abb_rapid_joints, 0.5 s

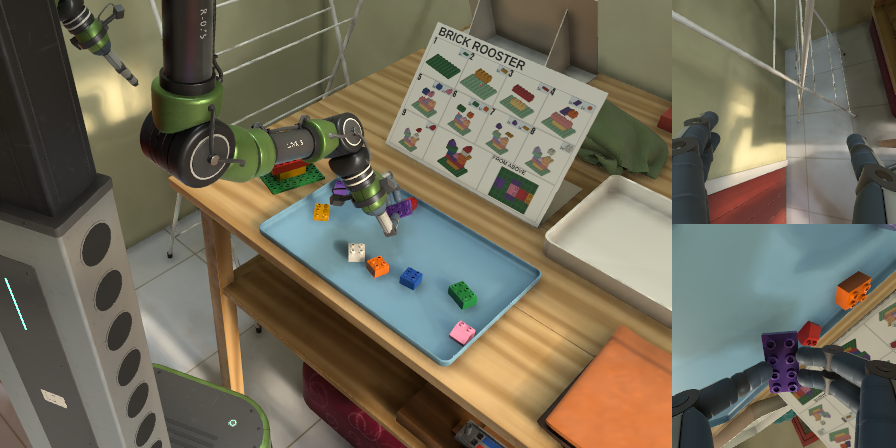R joints 22 -15 88 -35 -68 -19, 387 -421 53, 58 -34 -74, 80 44 41, 21, tips 0 -19 129, 12 19 131, -12 19 131. L joints 18 -12 110 29 -91 27, 487 281 193, 66 10 -74, -42 -78 -47, 126, tips 0 75 145, 12 -74 147, -12 -74 147. Torso joints 816. Base. Camera -657 -661 951, 71 25 -66, 36 -93 4
T_ROB_R: MoveAbsJ [21.6,-15.5,88.1,-35.1,-67.8,-18.9], vmax, fine, tool0;
T_ROB_R: g_MoveTo 21.0;
T_ROB_R: Set_thumb [0.0,-19.0,128.7];
T_ROB_R: Set_index [11.5,19.2,130.8];
T_ROB_R: Set_middle [-11.5,19.0,130.9];
T_ROB_L: MoveAbsJ [18.0,-12.0,109.9,28.6,-91.5,27.5], vmax, fine, tool0;
T_ROB_L: g_MoveTo 126.1;
T_ROB_L: Set_thumb [0.0,75.2,145.4];
T_ROB_L: Set_index [11.5,-74.1,146.5];
T_ROB_L: Set_middle [-11.5,-74.1,146.5];
Set_torso [816.1];
Set_base [0.0,0.0,0.0];

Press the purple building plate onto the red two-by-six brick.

T_ROB_R: MoveAbsJ [13.7,-14.9,93.2,-1.5,-80.0,-2.0], vmax, fine, tool0;
T_ROB_R: g_MoveTo 6.2;
T_ROB_R: Set_thumb [0.0,-12.2,125.0];
T_ROB_R: Set_index [11.5,14.1,128.7];
T_ROB_R: Set_middle [-11.5,12.8,128.6];
Set_base [-0.2,-0.1,0.0];
